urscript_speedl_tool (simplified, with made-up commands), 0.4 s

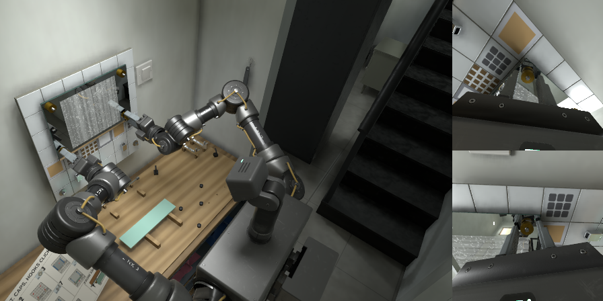R -273 856 1003, -81 0 59, 15 96 21, 37. L -429 854 783, -81 0 58, -29 -87 -40, 37. Base. Camera 1315, 8 70 71, 99 -12 0

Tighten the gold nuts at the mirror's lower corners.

right: speedl(in_tool([-0.001, -0.002, 0.000, 0.01, -0.01, -2.04]), a=5)
right: rq_move(169)
left: speedl(in_tool([0.000, 0.001, 0.000, 0.00, -0.01, -2.04]), a=5)
left: rq_move(170)
set_base([0.000, 0.000, 0.000])
